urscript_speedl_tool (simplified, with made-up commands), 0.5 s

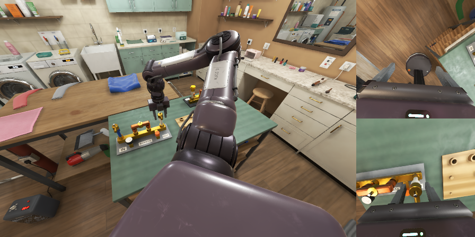R -105 486 525, 0 100 -1, 95 0 32, 50. L -425 281 -40, 0 100 0, 34 0 94, 110. Base. Head -70 44. Camera 614, 0 69 72, 100 0 0

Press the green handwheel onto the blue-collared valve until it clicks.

right: speedl(in_tool([-0.003, 0.035, -0.112, 0.00, 0.00, 0.00]), a=5)
right: rq_move(139)
left: speedl(in_tool([0.000, 0.000, 0.000, 0.00, 0.00, 0.00]), a=5)
left: rq_move(0)
set_base([0.000, 0.000, 0.000])
set_head([0.00, 0.00])
